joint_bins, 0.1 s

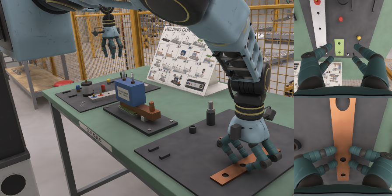R joints 67 84 -107 99 -100 52 -69, 352 -453 -4, 0 0 -100, -4 -100 0, 24, tips 19 -20 108, 19 20 108, -19 20 108, -19 -20 108. L joints 87 72 -96 99 -92 82 118, 464 378 165, 0 0 -100, -2 100 0, 50, tips 18 33 131, 19 -33 131, -19 -33 131, -19 33 131. Torso joints 805. Base. Camera -129 -778 381, 52 79 -33, 81 -58 -9

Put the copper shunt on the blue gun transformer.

129 130 129 130 128 130 128 21 128 128 127 128 127 127 128 127 127 128 129 127 128 128 128 128 128 128 128 114 128 128 128 128 128 128 128 128 128 128 128 128 128 128 128 128
